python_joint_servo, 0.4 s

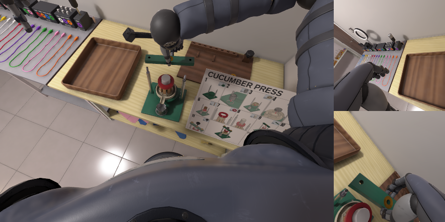R joints 102 29 -108 117 59 -89 106, 503 -107 245, -3 -9 -100, 96 -28 0, 27, tips 15 26 124, 24 67 125, 6 67 125, -10 43 55, -22 42 51. L joints 96 54 -69 108 67 -99 62, 552 269 430, 1 0 -100, -97 -26 0, 96, tips 15 12 123, 21 -106 124, 4 -106 125, -13 -107 122, -28 -104 102. Torso joints 765. Base. Head -12 66. Camera 109 -12 653, 40 -8 -91, -21 -98 0
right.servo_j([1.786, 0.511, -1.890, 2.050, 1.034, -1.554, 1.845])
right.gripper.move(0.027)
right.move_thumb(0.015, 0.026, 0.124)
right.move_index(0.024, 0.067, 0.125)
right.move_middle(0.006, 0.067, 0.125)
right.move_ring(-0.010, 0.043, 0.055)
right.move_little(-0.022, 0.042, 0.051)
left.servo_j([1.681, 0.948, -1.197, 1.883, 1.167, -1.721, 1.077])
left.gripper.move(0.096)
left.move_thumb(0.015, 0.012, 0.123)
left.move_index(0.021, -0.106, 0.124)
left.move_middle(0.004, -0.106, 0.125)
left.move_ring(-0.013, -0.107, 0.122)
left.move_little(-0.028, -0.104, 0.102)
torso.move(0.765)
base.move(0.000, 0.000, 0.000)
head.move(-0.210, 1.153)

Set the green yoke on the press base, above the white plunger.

right.servo_j([1.787, 0.378, -1.881, 2.030, 1.148, -1.697, 2.095])
right.gripper.move(0.012)
right.move_thumb(0.018, 0.046, 0.118)
right.move_index(0.022, 0.056, 0.122)
right.move_middle(0.005, 0.058, 0.121)
right.move_ring(-0.011, 0.044, 0.055)
left.servo_j([1.679, 0.946, -1.199, 1.884, 1.165, -1.720, 1.080])
torso.move(0.766)
